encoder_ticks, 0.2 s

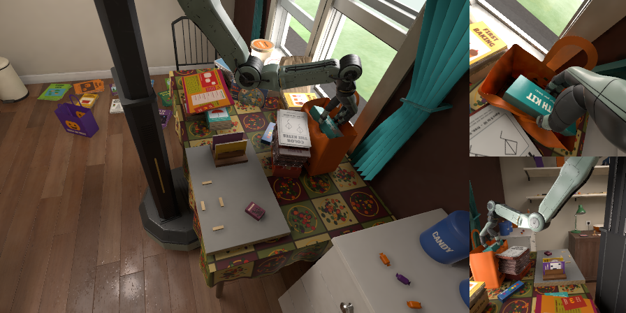R joints 40 34 77 9 -95 -26, 578 -366 1019, -32 7 -94, 93 -18 -33, 52, tips 19 20 149, 31 90 150, 9 91 150, -14 52 68. Torso joints 789. Base. Camera -168 -863 1655, 34 56 -75, 89 -44 8
2501,2435,2925,2149,962,1747,52,19,20,149,31,90,150,9,91,150,-14,52,68,789,0,0,2048

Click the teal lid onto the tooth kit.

2494,2437,2831,2127,1024,1740,37,22,56,140,29,72,146,8,73,145,-14,52,68,789,0,0,2048
